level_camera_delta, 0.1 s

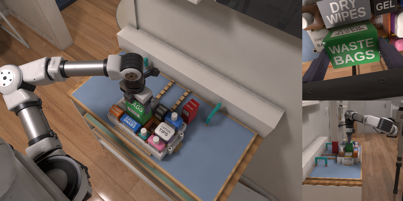R -69 738 419, 0 100 0, 77 0 -63, 82. Base. Camera 908, -2 86 51, 100 3 0

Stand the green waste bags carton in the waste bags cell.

R499502500500500500496 B500500500
